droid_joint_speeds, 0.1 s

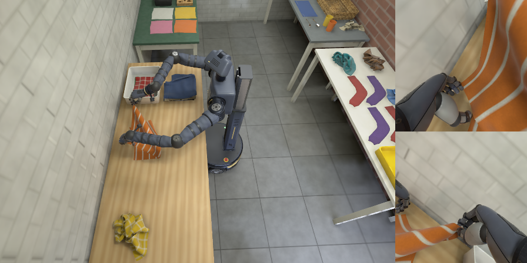R joints 101 5 -96 79 43 -64 79, 671 110 207, 41 8 -91, 89 18 42, 0, tips 16 49 121, 22 57 125, 4 53 124, -13 51 122, -28 53 109. L joints 82 44 -83 55 96 -56 -21, 701 349 42, -5 2 -100, -88 47 6, 52, tips 15 -13 124, 21 -80 125, 4 -80 125, -13 -81 122, -27 -83 110. Torso joints 588. Base. Camera 152 1093 1423, 3 -53 -85, -100 -4 -1

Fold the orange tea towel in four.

[-0.02, 0.16, -0.12, 0.23, -0.11, -0.03, 0.21, 1.00, 0.000, 0.000, 0.000, 0.000, 0.000, 0.000, 0.000, 0.000, 0.000, 0.000, 0.000, 0.000, 0.000, 0.000, 0.000, 0.00, 0.10, -0.02, 0.20, -0.10, 0.13, 0.22, 0.46, 0.000, 0.000, 0.000, 0.000, 0.000, 0.000, 0.000, 0.000, 0.000, 0.000, 0.000, 0.000, 0.000, 0.000, 0.000, -0.004, 0.000, 0.000, 0.00]
